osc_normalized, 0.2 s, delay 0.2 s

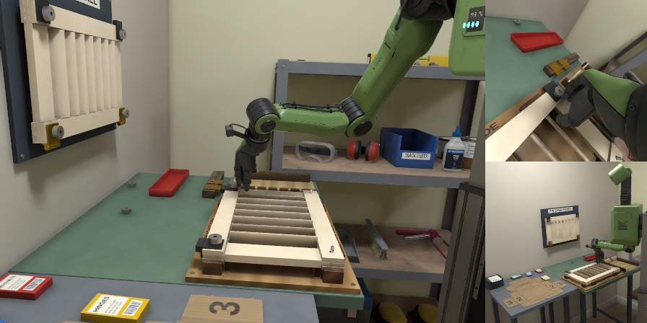R 368 -444 69, 0 4 -100, -14 -99 -4, 37, tips 15 20 125, 22 70 125, 6 73 125, -10 40 66. Base. Camera 745 459 364, -37 -90 -23, -93 37 4

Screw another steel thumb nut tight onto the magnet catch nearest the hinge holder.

[0.035, 0.006, -0.002, 0.008, -0.007, 0.011, 0.22, 0.000, 0.000, 0.000, 0.003, 0.006, -0.003, 0.000, 0.000, 0.000, 0.000, 0.000, 0.000, 0.000, 0.000, -0.001]
